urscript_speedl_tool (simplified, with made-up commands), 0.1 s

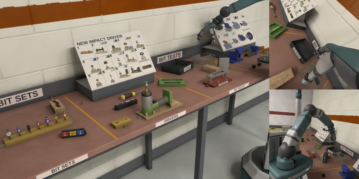R 521 454 1928, 0 100 0, -93 0 37, 95, tips 15 -8 124, 21 102 125, 4 102 125. Base. Camera 690, -2 40 92, 100 4 0

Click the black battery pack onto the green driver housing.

speedl(in_tool([-0.002, -0.019, 0.011, -0.01, -0.04, -0.04]), a=5)
rq_move(0)
set_thumb([0.000, 0.000, 0.000])
set_index([0.000, 0.000, 0.000])
set_middle([0.000, 0.000, 0.000])
set_base([0.000, 0.000, 0.00])
